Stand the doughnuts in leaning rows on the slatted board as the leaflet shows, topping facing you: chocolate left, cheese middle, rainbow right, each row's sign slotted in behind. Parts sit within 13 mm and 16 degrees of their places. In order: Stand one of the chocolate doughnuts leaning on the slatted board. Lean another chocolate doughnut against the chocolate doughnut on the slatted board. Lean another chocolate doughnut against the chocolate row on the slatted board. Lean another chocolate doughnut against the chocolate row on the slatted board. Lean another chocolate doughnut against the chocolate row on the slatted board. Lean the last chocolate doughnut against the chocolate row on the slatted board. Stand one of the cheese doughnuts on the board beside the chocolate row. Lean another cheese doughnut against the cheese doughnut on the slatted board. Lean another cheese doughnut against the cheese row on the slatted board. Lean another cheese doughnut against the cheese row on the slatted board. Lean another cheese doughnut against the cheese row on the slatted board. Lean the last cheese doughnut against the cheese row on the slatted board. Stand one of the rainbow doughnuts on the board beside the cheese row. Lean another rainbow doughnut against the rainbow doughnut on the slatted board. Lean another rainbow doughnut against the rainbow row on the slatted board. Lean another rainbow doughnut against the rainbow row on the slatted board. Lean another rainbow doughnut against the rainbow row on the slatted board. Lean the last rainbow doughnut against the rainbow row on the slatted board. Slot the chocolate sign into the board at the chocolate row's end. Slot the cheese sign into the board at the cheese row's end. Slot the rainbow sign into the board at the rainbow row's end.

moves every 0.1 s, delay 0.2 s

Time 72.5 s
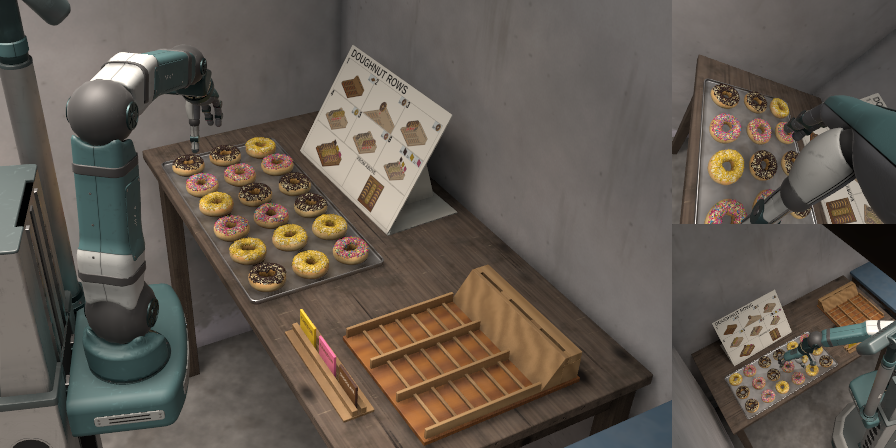C534 R434717651499600500519500598096t515488623i521606624m504606625e417645536

hold
R500499500
R500495500e500495500
R500491500e500490500
R500486500e500485500
R500482500e500482500
R500477500e500479499
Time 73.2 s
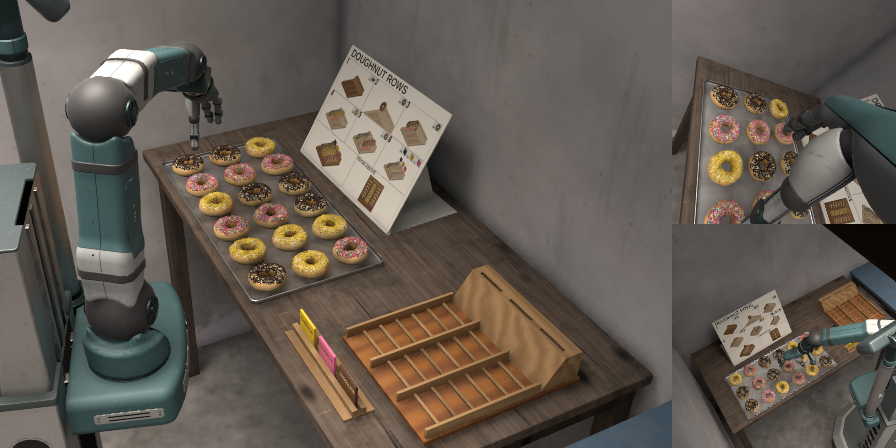C534 R434714651499600500519500598096t515488623i521606624m504606625e417642536

R500474499e500478499
R500473499e500478499
R500476500e500478500
R500478500e500478500
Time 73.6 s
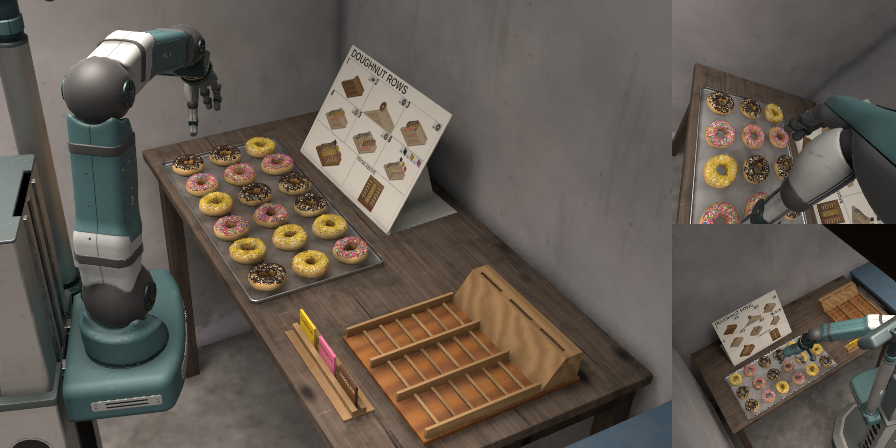C534 R434703650499600500519500598096t515488623i521606624m504606625e417633536

R500479500e500478500
R500478500e500478500
R500478500e500478500
R500479500e500478500
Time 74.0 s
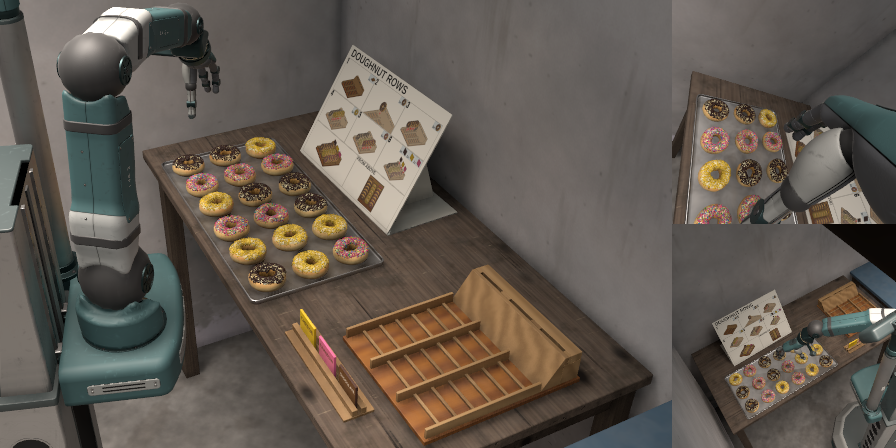C534 R434694650499600500519500598096t515488623i521606624m504606625e417624536

R500478500e500478500
R500479500e500478500
R500478500e500478500
R500479500e500478500
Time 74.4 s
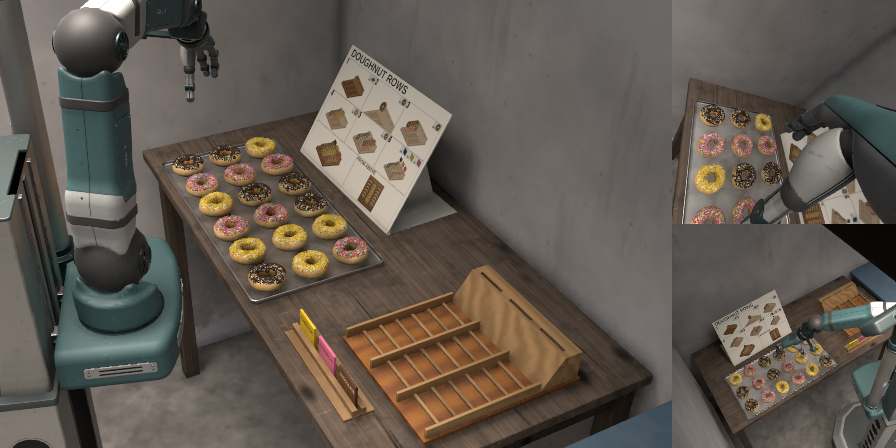C534 R434686651499600500519500598096t515488623i521606624m504606625e417615536

R500477500e500478500
R500477499e500478500
R500477500e500478499
R500479500e500478500
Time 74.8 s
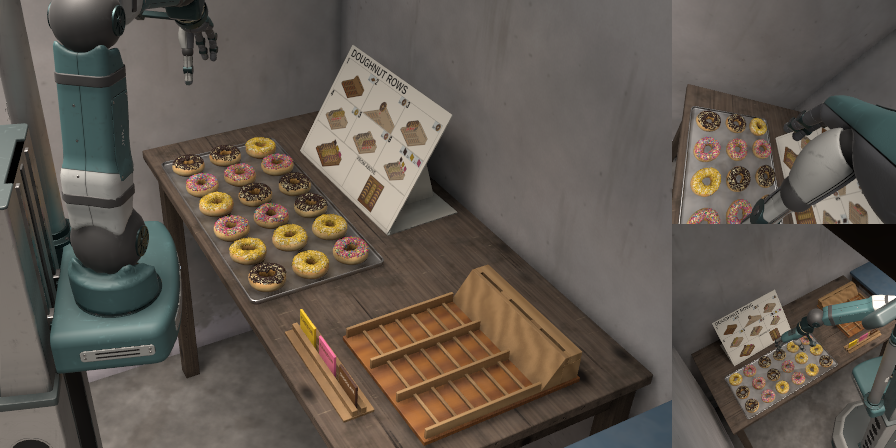C534 R434677651499600500519500598096t515488623i521606624m504606625e417606536

R500478500e500478500
R500479500e500478500
R500478500e500478500
R500479499e500478500
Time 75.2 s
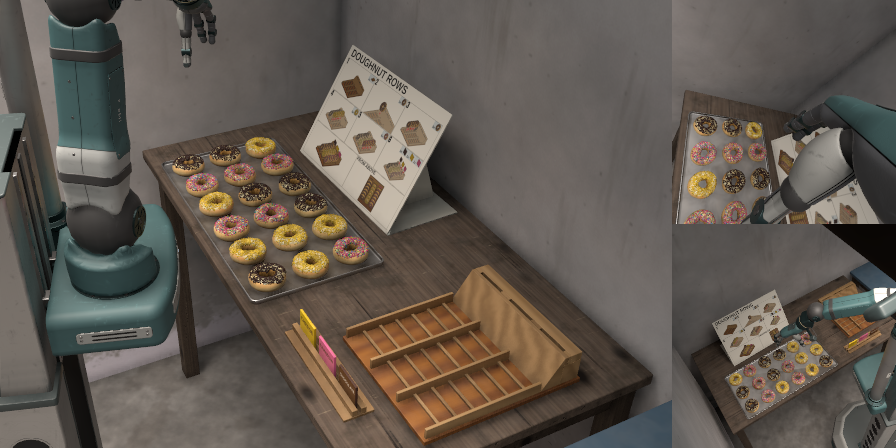C534 R434668651499600500519500598096t515488623i521606624m504606625e417597536

R500478500e500478500
R500478500e500478500
R500478500e500478500
R500481499e500478500
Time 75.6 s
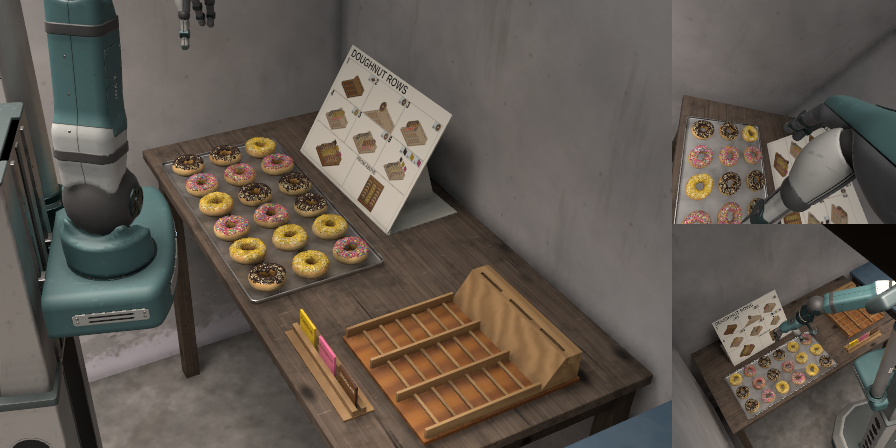C534 R434657651499600500519500598096t515488623i521606624m504606625e417587536

R500485499e500479501
R500490500e500486501
Re500494501
R500499500
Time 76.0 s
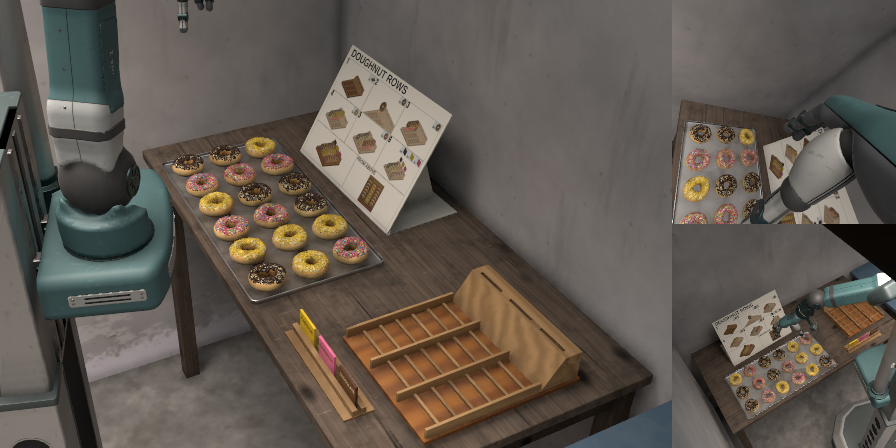C534 R434651650499600500519500598096t515488623i521606624m504606625e417579536

hold
hold
hold
hold
Rm500497500
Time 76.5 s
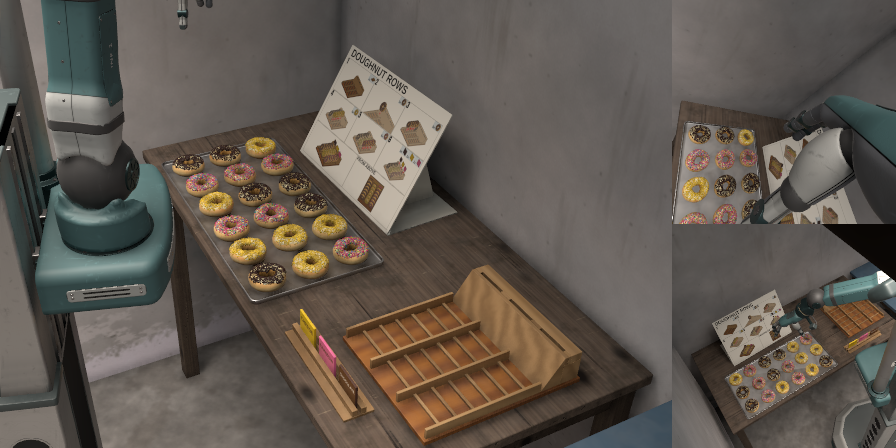C534 R434651651499600500519500598096t515488623i521606624m504606625e417579536

Ri498500500m500480498
Ri496500500m500453483
Ri495500500m502444459
Rm502460454
Ri498500500m502484467
hold
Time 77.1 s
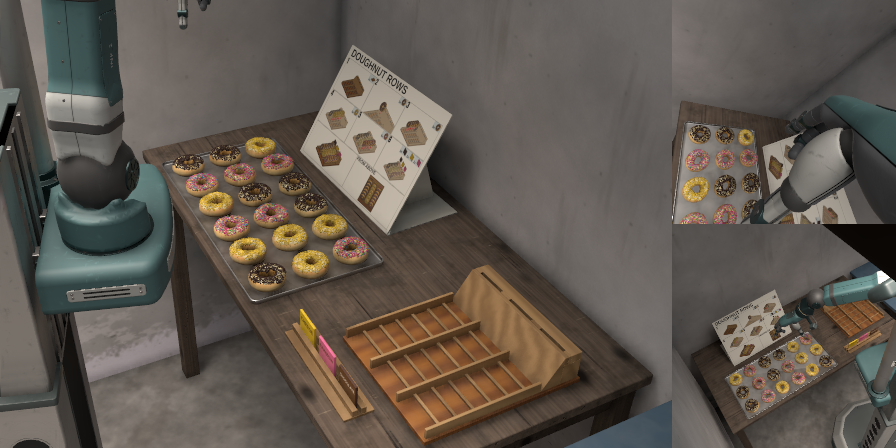C534 R434651651499600500519500598075t515488623i517605624m505551598e417579536

Rm500500495
hold
Rm500500499 B501500497
B502500489
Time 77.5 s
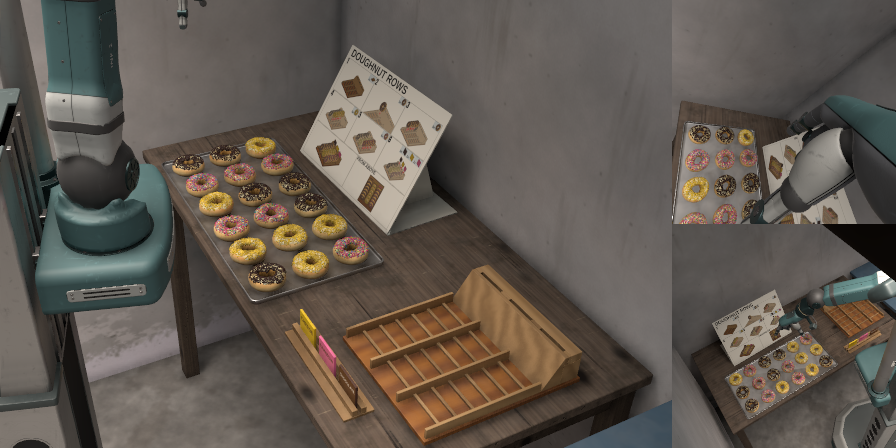C534 R434651651499600500519500598072t515488623i516605624m506544574e417579536

B504500477
R502500500 B506500466
B508500456
B510500446
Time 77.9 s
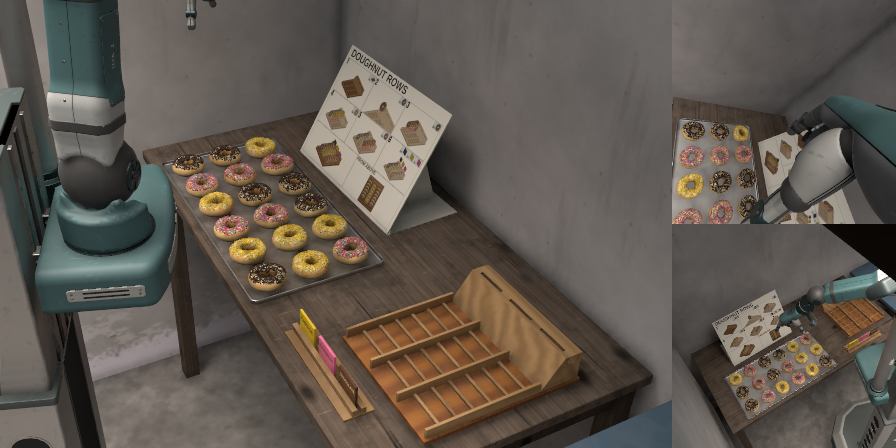C534 R445651648499600500526500596072t515488623i516605624m506544574e419579536

R501499499 B511499438
B512499431
B513499426
B515499421
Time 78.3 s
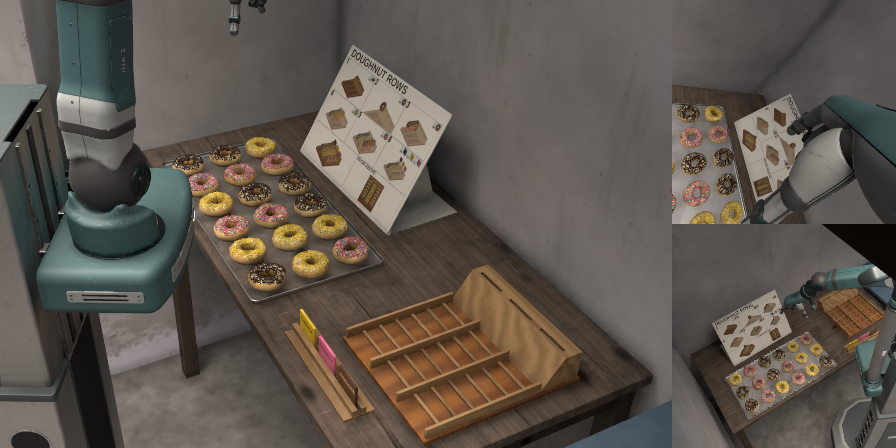C534 R472651638499600500544500590072t515488623i516605624m506544574e425579533

B515499418
R501500499 B515499417
B515499416
B515499418
